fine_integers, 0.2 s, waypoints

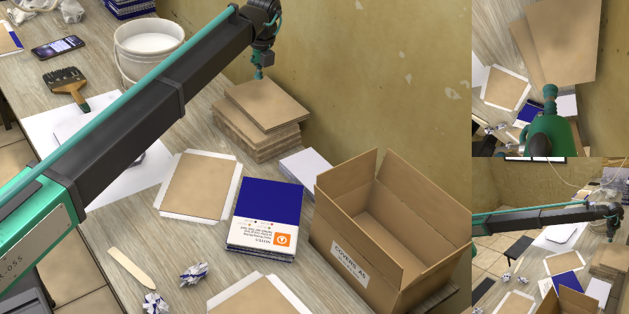R 453 -907 937, 0 0 -100, 0 -100 0, 40. Camera -472 -198 1709, 61 -42 -67, -55 -84 3
45294,-90671,93745,-31389,10,17,4000

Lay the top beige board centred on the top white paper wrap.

46620,-93628,91728,-31415,13,-1,4000
